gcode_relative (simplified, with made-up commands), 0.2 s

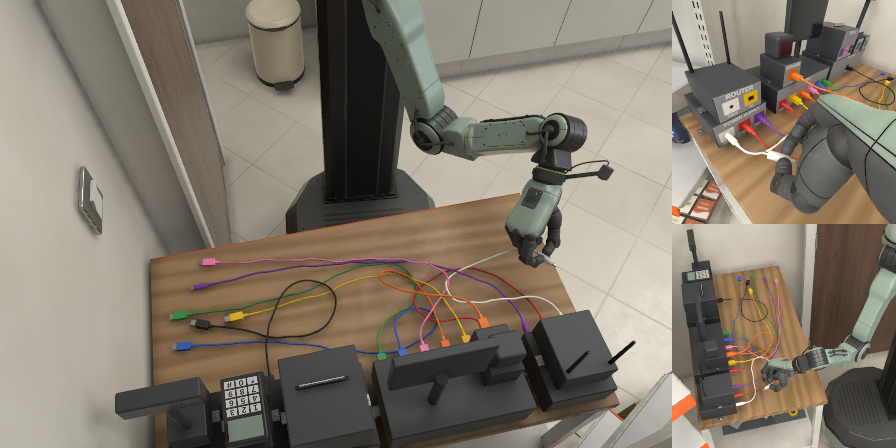R 612 286 84, 40 26 -88, 54 -84 0, 0, tips 23 43 128, 25 67 131, 8 54 76, -14 52 67. Base. Camera 1149 -177 1108, -55 4 -84, 9 100 -2

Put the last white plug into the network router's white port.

G91 G1 X19.9 Y6.7 Z2.0 A0.1 B0.0 C-8.1 S0.1
